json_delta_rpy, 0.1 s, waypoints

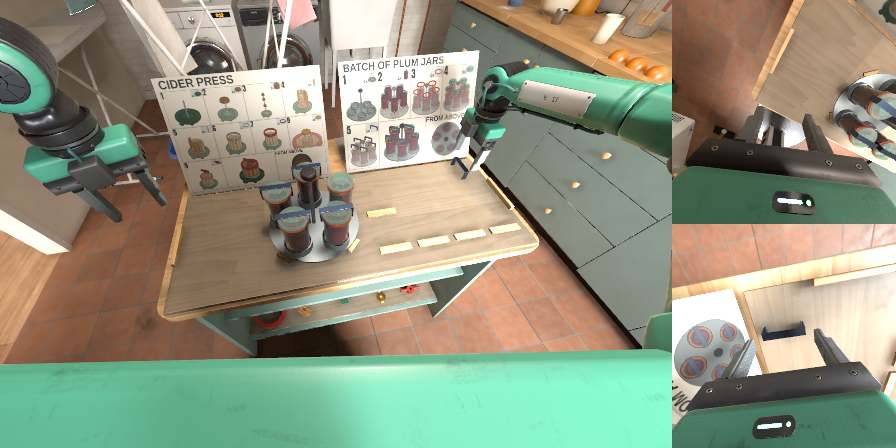R 723 -399 74, 0 0 -100, -98 -19 0, 86. L 407 320 230, 0 0 -100, 50 -86 0, 57. Camera 129 -2 540, 60 -1 -80, -2 -100 0

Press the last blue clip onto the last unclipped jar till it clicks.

{"right": {"position": {"x": 0.0, "y": -0.8, "z": -1.5}, "rotation": {"roll": -0.1, "pitch": 0.0, "yaw": -0.3}}, "left": {"position": {"x": -0.2, "y": 0.2, "z": -0.1}, "rotation": {"roll": -0.2, "pitch": 0.2, "yaw": -0.4}}}
